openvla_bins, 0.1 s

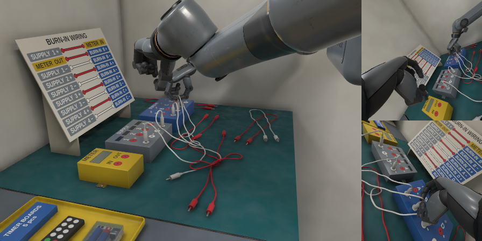R -12 -71 1159, -4 94 33, -97 4 -23, 0, tips 18 38 106, 25 55 107, 6 44 74, -13 40 65. L -60 -86 702, -20 70 69, 43 69 -58, 7, tips 17 -30 108, 25 -63 109, 6 -44 75, -13 -40 66. Base. Camera 424, 0 -94 -35

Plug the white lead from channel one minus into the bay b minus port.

128 128 128 128 128 128 0 129 134 125 127 122 125 128 128 126 128 128 127 128 128 128 128 128 128 20 128 128 128 128 128 128 128 128 128 128 128 128 128 128 128
